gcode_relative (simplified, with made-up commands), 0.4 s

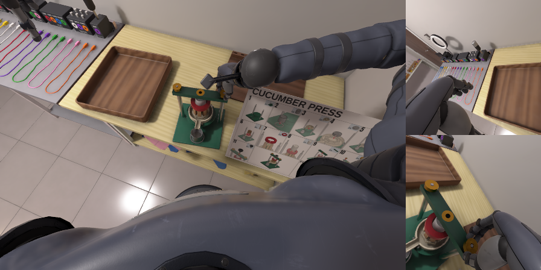R 436 -153 212, 0 0 -100, 100 6 0, 21, tips 15 28 124, 24 63 125, 6 65 125, -10 43 56, -22 42 51. L 551 269 431, 1 0 -100, -97 -26 -1, 96, tips 15 12 123, 21 -106 124, 4 -106 125, -13 -107 122, -28 -104 102. Base. Head -12 66. Camera 108 -12 658, 40 -8 -91, -21 -98 0

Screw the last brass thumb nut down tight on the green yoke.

T1 G91 G1 X0.5 Y0.0 Z-0.1 A0.1 B-0.2 C-29.3 S5.4
T1 M100 (thumb) 0.3 3.0 -1.0
T1 M100 (index) -0.7 -1.2 -1.1
T1 M100 (middle) 0.1 -1.1 0.0
